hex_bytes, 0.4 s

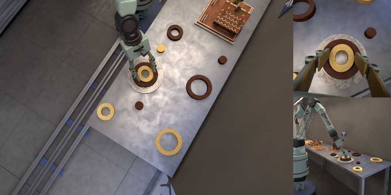R -1 1035 318, 23 89 -39, -86 0 -51, 89. Base. Camera 1110, 1 99 17, 100 -1 0

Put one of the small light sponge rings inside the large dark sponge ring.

80D8017E98008008005A5800800800
